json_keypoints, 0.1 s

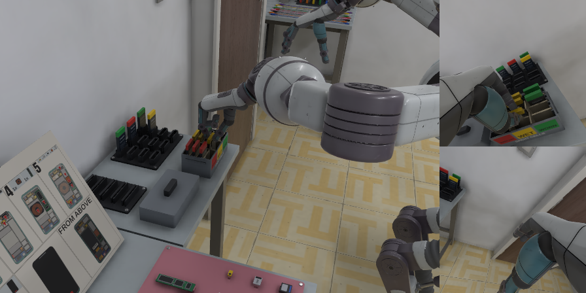R 601 -5 240, 0 0 -100, 100 0 0, 119, tips 21 -14 152, 30 130 154, 6 130 155. L 687 405 95, 16 5 -99, -90 -41 -16, 0, tips 21 -44 153, 24 -71 155, 9 -55 79. Base. Camera 84 1313 738, 45 -72 -53, -83 -55 4
{"right": {"points": [601.0, -5.0, 360.1, 531.4, -4.9, 240.2, 670.4, -5.0, 240.0], "thumb": [21.3, -13.5, 151.9], "index": [30.0, 129.6, 153.6], "middle": [5.7, 130.3, 154.5]}, "left": {"points": [668.7, 399.1, 213.1, 678.4, 400.7, 93.1, 696.4, 408.9, 96.3], "thumb": [21.2, -44.0, 152.7], "index": [24.5, -70.8, 155.0], "middle": [8.9, -55.3, 79.2]}, "base": [0.0, 0.0, 0.000]}

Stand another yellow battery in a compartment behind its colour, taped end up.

{"right": {"points": [601.2, -4.9, 360.0, 531.6, -4.8, 240.1, 670.6, -5.0, 239.9]}, "left": {"points": [668.3, 398.2, 212.1, 677.9, 399.8, 92.1, 695.9, 408.0, 95.3], "thumb": [21.2, -43.0, 152.7], "index": [24.6, -71.1, 154.8], "middle": [8.9, -55.3, 79.1]}, "base": [-0.1, 0.0, 0.000]}
